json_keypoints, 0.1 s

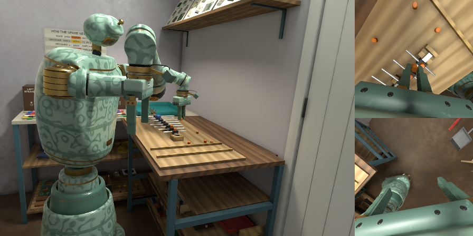R 412 -390 271, 0 0 -100, 0 -100 0, 110. L 443 322 133, 1 0 -100, -50 -87 0, 15. Base. Camera 597 -1004 440, -13 97 -23, 99 14 6
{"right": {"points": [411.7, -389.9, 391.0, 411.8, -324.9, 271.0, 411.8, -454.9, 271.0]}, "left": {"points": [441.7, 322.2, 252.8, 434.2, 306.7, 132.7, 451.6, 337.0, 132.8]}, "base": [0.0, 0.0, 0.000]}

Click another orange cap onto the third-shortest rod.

{"right": {"points": [411.7, -389.7, 391.0, 411.7, -324.8, 271.0, 411.8, -454.8, 271.1]}, "left": {"points": [412.5, 350.9, 247.2, 409.4, 341.1, 127.2, 415.6, 360.1, 127.1]}, "base": [0.0, 0.0, 0.001]}
